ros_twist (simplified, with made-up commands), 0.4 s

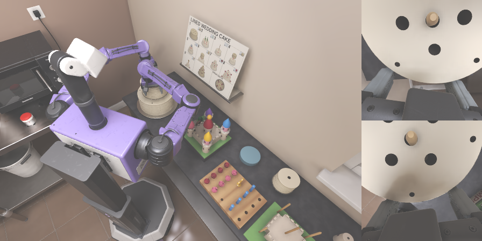R 523 50 200, 14 -1 -99, 45 -89 8, 91. L 661 150 200, 0 -8 -100, -70 71 -6, 90. Base. Camera -237 -475 1073, 56 25 -79, 39 -92 -2

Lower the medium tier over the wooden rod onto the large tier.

right_twist: {linear: {x: 0.001, y: 0.000, z: -0.014}, angular: {x: 0.06, y: -0.01, z: -0.01}}
right_gripper: {position: 0.089}
left_twist: {linear: {x: 0.001, y: -0.005, z: -0.011}, angular: {x: 0.05, y: 0.00, z: -0.02}}
left_gripper: {position: 0.089}
cmd_vel: {linear: {x: 0.000, y: 0.000}, angular: {z: 0.000}}
